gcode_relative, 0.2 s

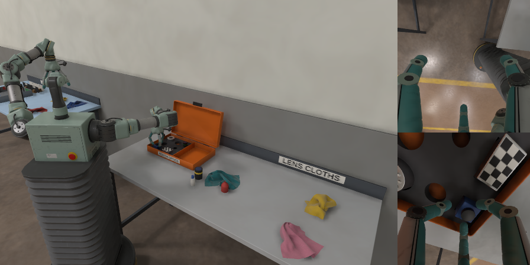R 496 -392 59, -3 1 -100, -82 58 3, 54, tips 0 -35 146, 31 17 146, -30 17 146. L 493 251 494, 0 0 -100, 0 -100 0, 142, tips 0 82 147, 71 -41 147, -71 -41 147. Base. Camera -1206 -702 966, 90 1 -43, 1 -100 1

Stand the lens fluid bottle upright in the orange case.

T1 G91 G1 X-2.4 Y-1.7 Z27.6 A0.0 B0.0 C-0.3 S52.9
T1 M100 (thumb) 0.0 1.5 0.0
T1 M100 (index) -1.8 -0.8 0.0
T1 M100 (middle) 2.1 -1.0 0.0
